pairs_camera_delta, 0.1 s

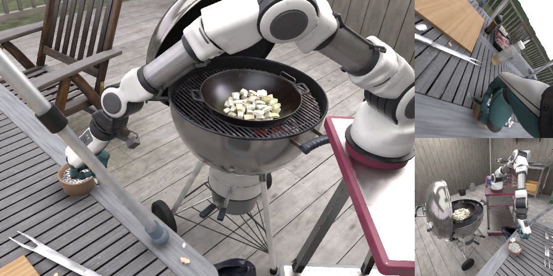R -282 89 996, -4 58 81, -90 34 -28, 0, tips 18 37 106, 20 52 108, 7 44 70, -10 41 62. Camera 1508, 5 -80 -60

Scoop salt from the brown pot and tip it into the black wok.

position x=+20 y=-25 z=+18 rotation rx=+1.1 ry=+2.1 rz=+2.4 thumb thumb_x=+1 thumb_y=+4 thumb_z=-3 index index_x=+0 index_y=-3 index_z=-1 middle middle_x=+0 middle_y=+0 middle_z=-1 ring ring_x=+0 ring_y=+0 ring_z=+0
